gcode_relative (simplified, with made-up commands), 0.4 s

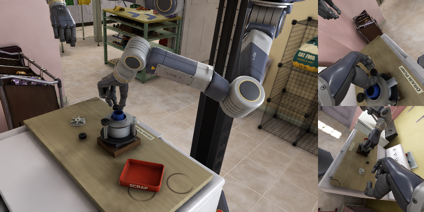R 480 -327 273, 0 0 -100, 22 98 0, 16, tips 17 25 107, 17 68 108, 6 43 74, -10 40 66, -22 39 60. L 477 -46 147, 0 1 -100, 1 100 1, 28, tips 15 -25 124, 24 -68 125, 6 -68 125, -10 -40 62, -21 -39 56. Base. Camera 913 550 567, -64 -59 -49, -71 70 7

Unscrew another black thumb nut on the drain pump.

T2 G91 G1 X0.7 Y0.3 Z-2.8 A0.0 B0.2 C-47.0 S27.4
T2 M100 (ring) 0.2 0.1 3.1
T2 M100 (little) 0.2 -0.2 2.4
